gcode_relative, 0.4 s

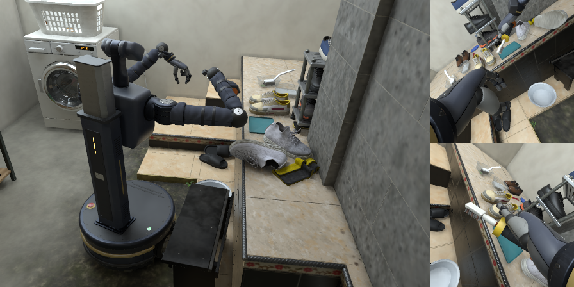R 516 -375 832, 17 -11 -98, 89 -42 20, 0, tips 65 96 79, 22 51 88, 5 47 83, -12 45 78, -29 46 70. L 543 -54 856, -10 -18 -98, -26 95 -14, 34, tips 15 -22 124, 24 -71 126, 7 -71 125, -10 -40 66, -21 -39 60. Base. Camera -1076 -927 1564, 79 31 -53, 40 -92 6

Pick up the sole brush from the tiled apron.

M100 (base) 16.8 0.3 2.0
